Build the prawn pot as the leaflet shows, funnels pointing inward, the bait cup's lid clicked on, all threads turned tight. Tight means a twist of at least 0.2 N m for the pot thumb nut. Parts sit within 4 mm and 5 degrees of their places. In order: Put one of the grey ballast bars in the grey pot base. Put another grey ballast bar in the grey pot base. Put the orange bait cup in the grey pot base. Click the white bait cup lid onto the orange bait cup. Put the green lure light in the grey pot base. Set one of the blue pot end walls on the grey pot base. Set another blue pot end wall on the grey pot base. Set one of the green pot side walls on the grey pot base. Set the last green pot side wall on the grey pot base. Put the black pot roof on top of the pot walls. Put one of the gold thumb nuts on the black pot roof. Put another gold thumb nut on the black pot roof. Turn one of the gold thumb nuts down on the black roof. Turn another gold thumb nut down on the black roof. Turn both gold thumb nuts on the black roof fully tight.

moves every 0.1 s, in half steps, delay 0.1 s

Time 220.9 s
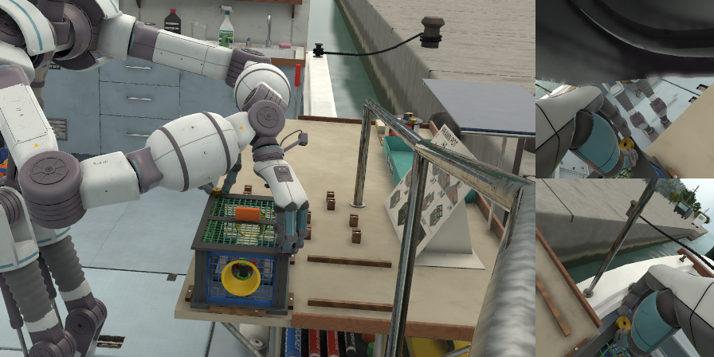C520 R519650587499600500546501411020t520538653i530580654m506576653e403620564 L477650663499600500597501474019t525462653i530420655m506425653e491596761

R496498499504382497500t500500499i500503500m500503500 L500498500500460500500t500503500i500497500m500497500
R498502498504388497500i500502500e428436445 L500500500500462500500e498504539
R500502500504396499500t500499499i500499500e451410449 L500502500500466500500
R501496494504408497500t500497500m500502500e470420464 L502500502498470500500t499501500m500498500
R500498498506416499500i500498500e488442480 L502500502498472500500m500497500
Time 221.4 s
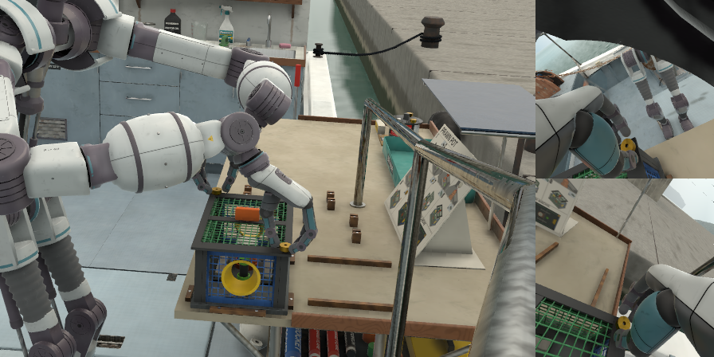C520 R519649587499600499599501488024t521537652i530583654m506579653e386606549 L476650663500600501600500507025t525465653i530418655m506422653e490597770

R498502498504420499500t500498501m500503501e504456489 L500500502498472500500t498501500m500497501
R500500498504420499500i499500500 L500502500500472500500t498501500
R502498498504422499500t500499501 L500500500500474500500t498501500m500498501
R502500500504420499500 L500500500500474502500
R502502500502414502500 L500502502498472500500
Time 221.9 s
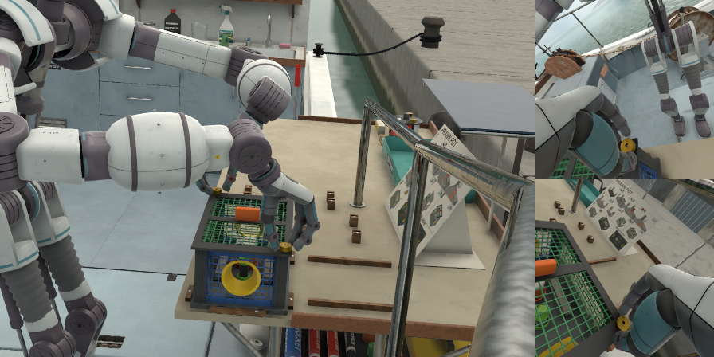C520 R519649586501600500584500555027t521534653i530582654m506582654e388597548 L477650663500600501595500530027t522466653i530417655m506418654e489598777

R502498500502406502500e584508539 L500500502498468500500e494498536
R502498502500396502500 L500500502498464500500
R504498501500388502500i501500500 L500498500498462500500
R503500504500380502500e628482576 L500500500500460500500
R503500504500380502500 L500500502500460500500
